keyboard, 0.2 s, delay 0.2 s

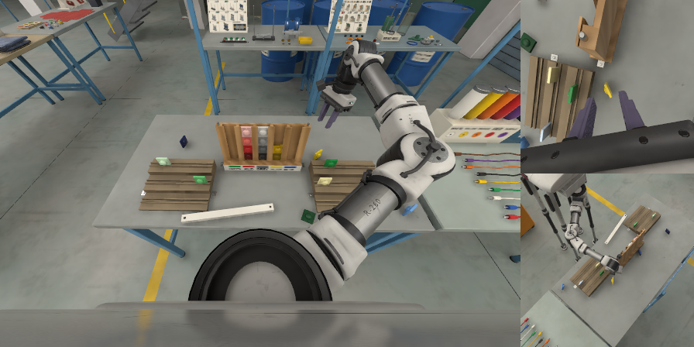R 248 427 551, -17 98 -8, -44 0 90, 36. Base. Head 0 54. Camera 644, 0 81 58, 100 0 0

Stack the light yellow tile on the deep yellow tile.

> d7 f45 w1 k1 q4 j1
